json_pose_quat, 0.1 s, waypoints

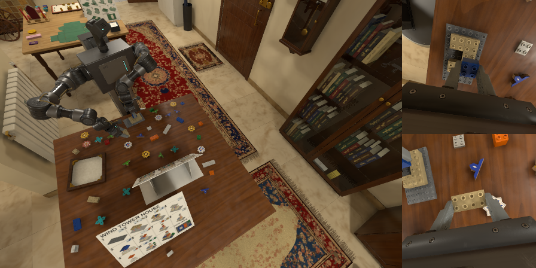R 503 -246 86, 6 47 -88, 99 -12 1, 62. L 386 -103 79, 0 0 -100, 99 -12 0, 30. Base. Camera 1372 -335 1156, -38 40 -83, 67 74 5
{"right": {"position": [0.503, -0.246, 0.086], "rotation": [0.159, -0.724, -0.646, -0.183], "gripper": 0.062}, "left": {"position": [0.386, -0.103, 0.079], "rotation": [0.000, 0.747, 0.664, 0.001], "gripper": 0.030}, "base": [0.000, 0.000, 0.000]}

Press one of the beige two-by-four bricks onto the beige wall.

{"right": {"position": [0.507, -0.244, 0.085], "rotation": [0.158, -0.727, -0.643, -0.183], "gripper": 0.053}, "left": {"position": [0.389, -0.101, 0.078], "rotation": [-0.003, 0.748, 0.663, -0.003], "gripper": 0.000}, "base": [-0.002, 0.000, 0.001]}
